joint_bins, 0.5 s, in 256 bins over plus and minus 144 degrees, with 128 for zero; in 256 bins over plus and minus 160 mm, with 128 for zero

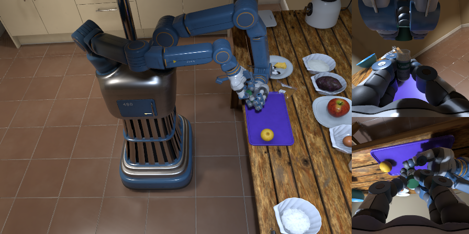R joints -45 96 72 47 -87 65 -71, 280 493 159, 8 47 -88, -97 25 5, 12, tips 0 -17 115, 16 15 117, -16 20 118. L joints 81 47 -4 100 -103 -95 79, 283 521 92, 93 -36 2, -32 -85 -41, 5, tips 0 4 116, 13 -22 123, -15 -25 124. Torso joints 108. Camera 1139 318 1035, -64 -9 -76, -4 100 -9

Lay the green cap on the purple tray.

128 127 127 130 127 127 177 0 128 129 127 128 128 128 128 127 127 127 128 128 122 135 130 143 0 128 128 128 127 127 129 128 128 128 127
